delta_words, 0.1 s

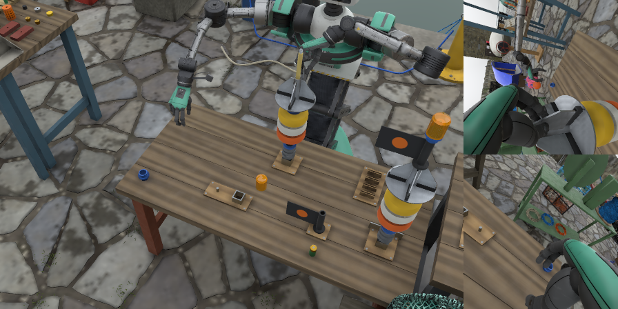R -218 1272 1310, 0 100 0, -36 0 -93, 54, tips 15 12 125, 24 81 125, 6 82 126, -10 40 66, -22 39 59. L 258 1032 1307, -22 83 -51, 91 -1 -42, 0, tips 15 -41 123, 23 -55 125, 6 -54 125, -10 -43 56, -22 -41 51. Base. Camera 1523, -1 76 65, 100 2 0

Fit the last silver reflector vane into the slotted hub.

R right 1 up 1 open 1t500500500i500500500m500500500r500500499l501500499 L left 8 down 4 away 2 tipaway 0 open 1t500489496i499507497m500507497r500500500l501500501 B500500500
